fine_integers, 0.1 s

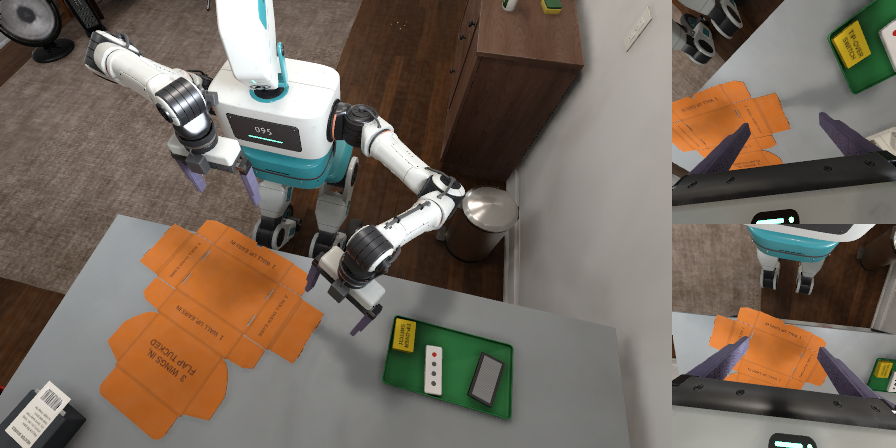R 372 13 281, 0 0 -100, 0 100 0, 128. L 529 307 165, 18 -23 -96, 44 89 -13, 128. Base. Camera 731 399 934, -46 -17 -87, -29 96 -3
37194,1275,28093,-2,-31414,2,12800,52879,30669,16493,6313,28340,-2749,12800,0,0,0

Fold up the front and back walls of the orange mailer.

37213,1286,28090,0,-31410,-9,12800,53760,28841,17478,7541,28039,-1956,12800,-1,1,-1
